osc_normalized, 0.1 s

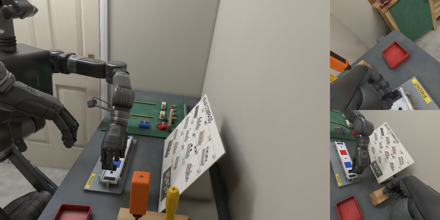R 519 -352 312, 0 0 -100, 64 77 0, 64, tips 14 7 124, 21 86 126, 4 87 126, -13 87 122, -27 89 109. L 536 -128 96, -1 0 -100, -26 97 1, 7, tips 15 -35 124, 23 -58 126, 6 -58 125, -10 -43 56, -22 -42 51. Base. Camera 846 -651 593, -23 87 -43, 94 31 11

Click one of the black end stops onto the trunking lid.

[0.000, 0.000, 0.000, 0.000, 0.000, 0.000, -0.33, 0.000, 0.000, 0.000, 0.000, 0.000, 0.000, 0.000, 0.000, 0.000, 0.000, 0.000, 0.000, 0.000, 0.000, 0.000, 0.005, -0.006, -0.041, 0.000, 0.000, 0.000, 1.00, 0.000, 0.000, 0.000, 0.000, 0.000, 0.000, 0.000, 0.000, 0.000, 0.000, 0.000, 0.000, 0.000, 0.000, 0.000, 0.000, 0.000, 0.000]
